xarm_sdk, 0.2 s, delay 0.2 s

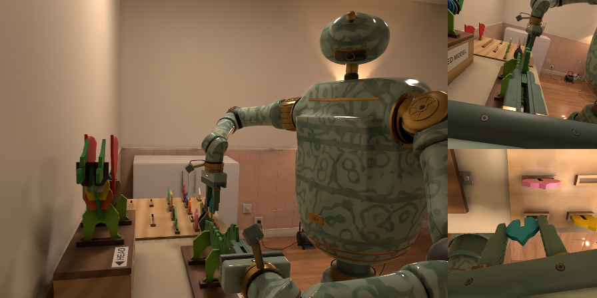R 324 -335 94, 0 0 -100, 5 -100 0, 43. L 462 144 160, -17 -98 1, -98 17 0, 6. Base. Camera 745 693 428, -40 -91 -12, -92 40 4
right.set_servo_cartesian([324.0, -334.7, 93.8, 179.9, -0.2, 2.8])
right.set_gripper_position(332)
left.set_servo_cartesian([462.1, 144.1, 160.3, -9.6, -89.2, 89.6])
left.set_gripper_position(43)
base.move(0.0, 0.0, 0.0)

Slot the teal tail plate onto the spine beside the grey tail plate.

right.set_servo_cartesian([356.6, -297.0, 148.1, 179.8, -0.2, 20.5])
right.set_gripper_position(256)
left.set_servo_cartesian([462.2, 144.1, 160.2, -11.3, -89.2, 91.4])
left.set_gripper_position(0)
base.move(0.0, -0.1, 0.0)
